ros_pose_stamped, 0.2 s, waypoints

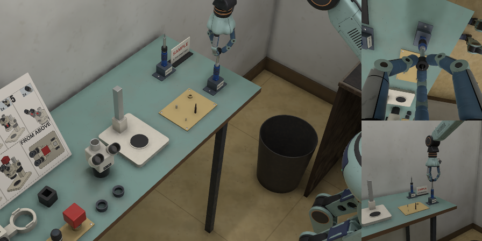R 583 -114 975, 0 1 -100, -89 46 0, 16, tips 0 -15 146, 14 9 146, -14 8 146. Camera 82 1291 2156, 28 -63 -72, -90 -44 3
pose: {position: {x: 0.5834, y: -0.1137, z: 0.9750}, orientation: {x: -0.522, y: 0.853, z: 0.001, w: 0.003}}
gripper: {position: 0.0159}
thumb: {thumb_x: 0.0000, thumb_y: -0.0150, thumb_z: 0.1458}
index: {index_x: 0.0139, index_y: 0.0086, index_z: 0.1460}
middle: {middle_x: -0.0142, middle_y: 0.0084, middle_z: 0.1462}

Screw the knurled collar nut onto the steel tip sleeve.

pose: {position: {x: 0.5834, y: -0.1137, z: 0.9690}, orientation: {x: -0.522, y: 0.853, z: 0.001, w: 0.004}}
gripper: {position: 0.0013}
thumb: {thumb_x: 0.0000, thumb_y: -0.0095, thumb_z: 0.1432}
index: {index_x: 0.0064, index_y: 0.0042, index_z: 0.1421}
middle: {middle_x: -0.0071, middle_y: 0.0045, middle_z: 0.1422}
